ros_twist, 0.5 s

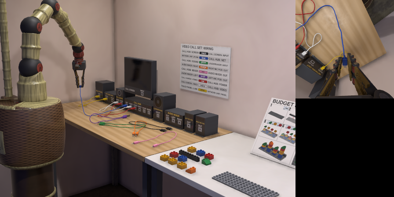R 545 313 982, 13 16 -98, -77 64 0, 18. Base. Camera -859 -1937 1451, 66 72 -21, 74 -68 0

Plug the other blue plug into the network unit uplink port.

twist: {linear: {x: 0.173, y: -0.077, z: -0.109}, angular: {x: 0.00, y: 0.01, z: -1.34}}
gripper: {position: 0.000}
cmd_vel: {linear: {x: 0.000, y: 0.000}, angular: {z: 0.000}}
